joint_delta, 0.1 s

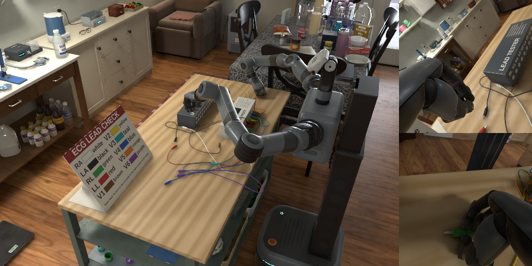R joints 79 75 -117 41 -51 105 27, 454 -554 0, -17 -27 -95, -67 74 -9, 0, tips 16 34 107, 25 55 108, 6 44 68, -13 40 60. L joints 79 79 -58 115 84 -55 30, 618 140 232, 16 -10 -98, -84 51 -19, 0, tips 17 -40 123, 24 -51 125, 6 -50 124, -13 -52 121. Torso joints 510. Base. Camera -14 1496 1129, 33 -75 -57, -91 -40 0

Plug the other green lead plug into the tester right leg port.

R525456506464487522496500t502506497i499494496m500500497r500501498 L499501500500501501499500t501496500i500503499m500500500r500500500 B500500500
